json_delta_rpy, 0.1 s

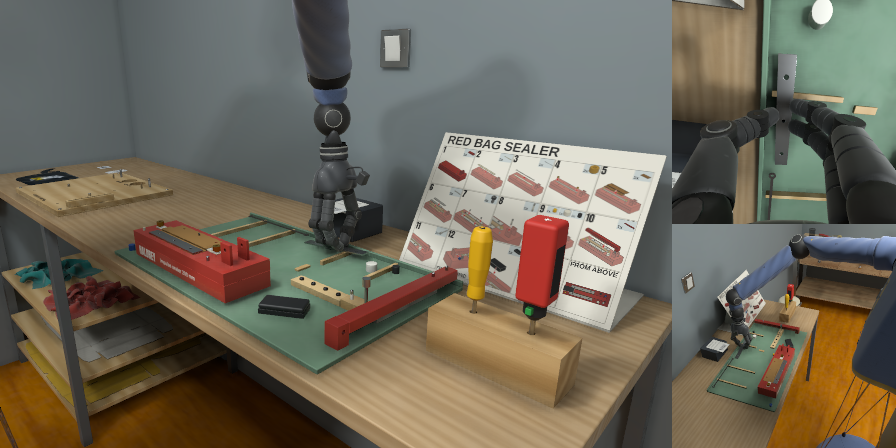R 858 -58 39, 1 -8 -100, -97 -23 1, 12, tips 0 -18 177, 15 16 178, -15 17 178. Camera 260 -917 406, 54 79 -30, 82 -57 0

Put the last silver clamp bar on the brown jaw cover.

{"arm": {"grip": 0.07, "thumb": {"thumb_x": 0.0, "thumb_y": 2.4, "thumb_z": 0.0}, "index": {"index_x": 0.0, "index_y": -2.0, "index_z": 0.0}, "middle": {"middle_x": 0.0, "middle_y": -2.1, "middle_z": 0.0}}}
